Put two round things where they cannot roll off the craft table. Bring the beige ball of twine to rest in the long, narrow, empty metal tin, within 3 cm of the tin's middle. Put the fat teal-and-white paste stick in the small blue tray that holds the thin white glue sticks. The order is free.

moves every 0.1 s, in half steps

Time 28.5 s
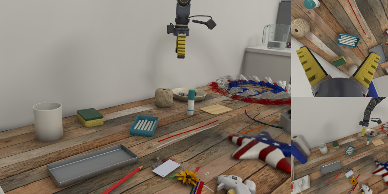C516 R529527472499600500496500400088e568449470

hold
R504508509501500504500
R507518524502502511500
R508530545502506518500
R512540562502508525500
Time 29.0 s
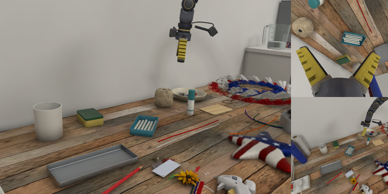C516 R530533479489599502493501400088e570450474

R516548571504508531500
R515550577505508533500
R516552578505508533500
R516552578506508534500
R513554578506508534500
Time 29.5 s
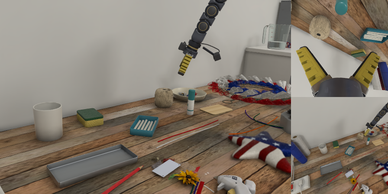C516 R534545498463592507486502401088e576457490

R511556577505508533500
R502558571505508533500
R494562559504508531500
R483554543503506527500
R479542523502504518500
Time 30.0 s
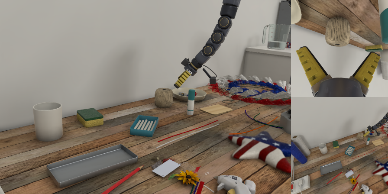C516 R533562515437577514478500402088e577476510

R483524511502504511500
R492510503
hold
R500500500
hold
R492508503
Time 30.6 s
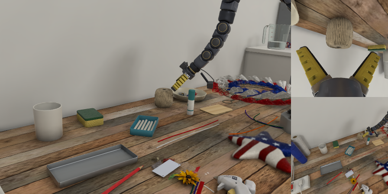C516 R531564516435575515477500403088e576480511

R479522504
R468534507
R464542507
R465538509
R474526505
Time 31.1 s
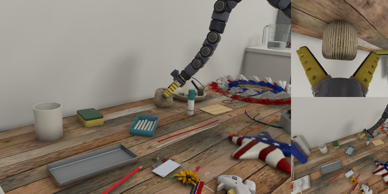C516 R522573518435575515477500403088e569489512

R485516503
R489508502
hold
R498500501
R500500500500500500460
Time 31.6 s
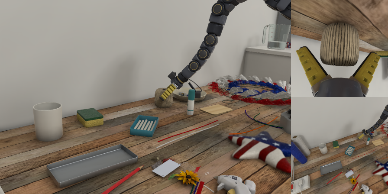C516 R520575519435574515477500403088e567492511

R500500500500500500460
R500502500500500500460
R500502500500500500460
R502500499500500500490
R502500499500500500490
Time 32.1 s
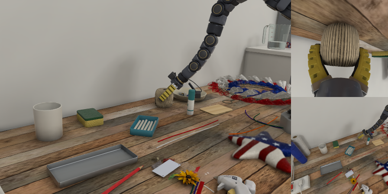C516 R520575519435574515477500403065e567492511

R500500500500500500490
hold
hold
hold
hold
R500478500
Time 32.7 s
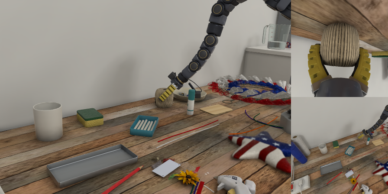C516 R521575519435575515477500403065e567492511

R499454498
R493428490500494500500
R486416476500490500500
R473422448501488502500
R463446423500486500500
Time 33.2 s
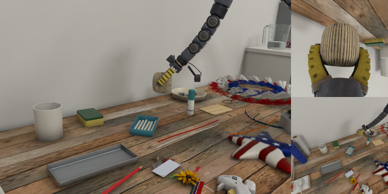C516 R517556510434574511484500401065e570476506

R456470409500486500500
R453490404500486500500
R453498401500486500500
R455500400500486500500
R454500399498486501500
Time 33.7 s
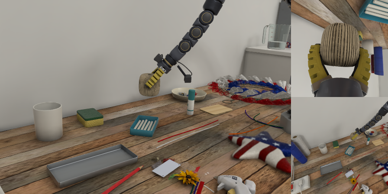C516 R504554484433575502498500400065e561474485

R452500400498484501500
R452498402500486500500
R453500401500486500500
R453500401500486500500
R455500400500486500500
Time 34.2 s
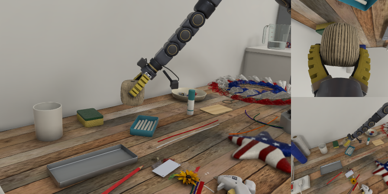C516 R490553456434574493511500401065e554478465

R456498402500486500500
R458500401500486500500
R458500398500486500500
R461498399501486502500
R467500397501486502500
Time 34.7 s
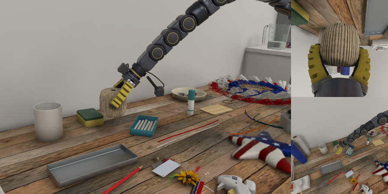C516 R479553428435574484524501403065e549485447

R469500396498486501500
R479506394500486500500
R488514395500484500500
R489536411500486500500
R491558432498488501500
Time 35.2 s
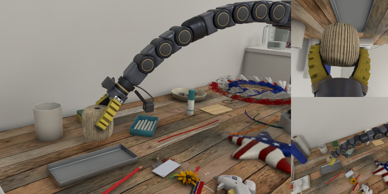C516 R474559401438574476537500407065e546499431

R493556457
R495544482500498500500
R498524494
R498506501
hold
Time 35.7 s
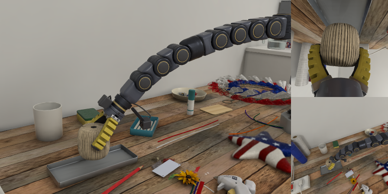C516 R473567397438574474539500408065e545512428

hold
R501514497
R502528492
R502530492
R499518498
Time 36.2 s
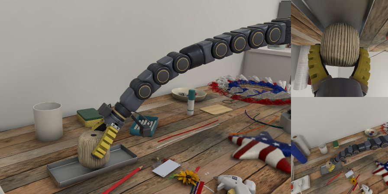C516 R473572396438574474539500408065e546517427

R501514502
R501512502500500500520
R500506500
hold
hold
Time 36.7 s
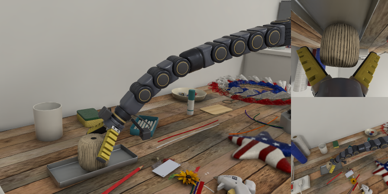C516 R473574396438574474539500408088e546520427

hold
hold
R500480500
R502456503502500499500
R509436513507498493500
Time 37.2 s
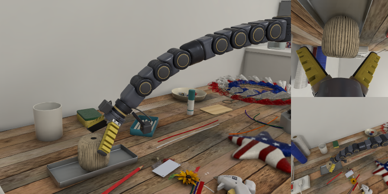C516 R474568397439575475539501408088e546514427

R519424526513494487469
R533444543519490478500
R540464553522490476500
R546484561525490473500
R548496562525488473500
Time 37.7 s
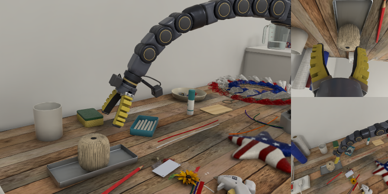C516 R484557410458590487548510413059e546494432

R547500563525488473500
R549506563526490471500
R547502563525490473500
R547500563524488474500
R547500563525488473500
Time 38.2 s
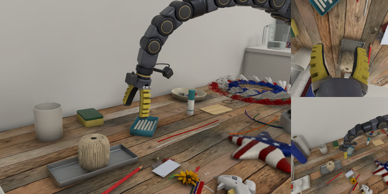C516 R496557426479598504559515421059e547486437

R548502562525490473500
R551504562525490473500
R549504563525490473500
R547502563525490473500
R546500561525488473500
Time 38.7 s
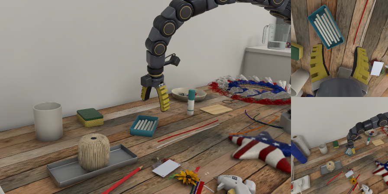C516 R511558445505596529571517432059e547484440

R547500563525488473500
R547502560524490474500
R548502562525490473500
R548502562525490473500
R547502563524490474500
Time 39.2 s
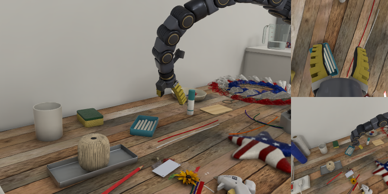C516 R524559462523582552582513444059e548486442

R547502563524490474500
R547506563525488473500
R545510564525488473500
R540516560524490474500
R535520556522492478500
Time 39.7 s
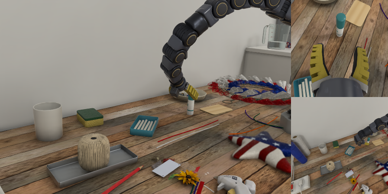C516 R536562479534561571589504454059e548492444

R526520543517492482500
R516518528511494488500
R507510514506498494500
hold
R500500500
hold
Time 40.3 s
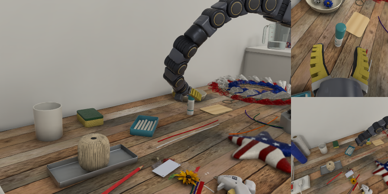C516 R539565484536553576590500457059e547499446

R501502502
R506510513
R513520527
R517528537
R518530541
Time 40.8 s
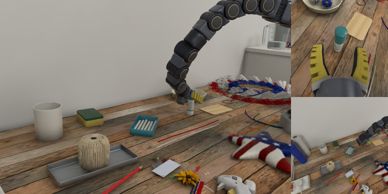C516 R541569489536553576590500457059e547501449

R516524535
R511516524
R504510514
R503506508
R502502503
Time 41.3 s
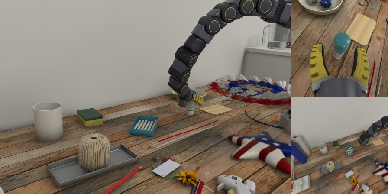C516 R544573496536553576590500457059e546504453

R501500502
R500500500500500500460
R500500500500500500460
R500500500500500500460
R500500500500500500467
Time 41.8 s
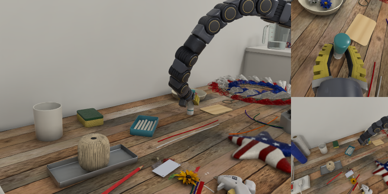C516 R544573496536553576590500457022e547504454

hold
hold
hold
hold
R500482500
